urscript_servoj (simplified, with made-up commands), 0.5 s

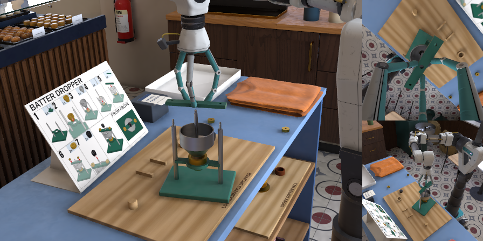R joints 95 23 -86 96 -85 96 -42, 460 21 280, 0 0 -100, 42 -91 0, 39, tips 0 -19 197, 25 15 200, -25 15 200. Torso joints 473. Base. Camera -232 905 765, 58 -69 -43, -78 -63 -5
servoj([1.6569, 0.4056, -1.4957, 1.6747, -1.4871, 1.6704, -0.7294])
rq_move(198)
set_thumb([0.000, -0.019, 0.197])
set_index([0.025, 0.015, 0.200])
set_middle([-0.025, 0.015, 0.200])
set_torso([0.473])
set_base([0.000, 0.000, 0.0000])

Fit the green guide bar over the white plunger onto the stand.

servoj([1.5989, 0.4787, -1.4618, 1.6840, -1.4599, 1.6061, -0.7920])
rq_move(220)
set_thumb([0.000, -0.010, 0.194])
set_index([0.024, 0.007, 0.199])
set_middle([-0.024, 0.007, 0.199])
set_base([0.000, 0.000, 0.0001])
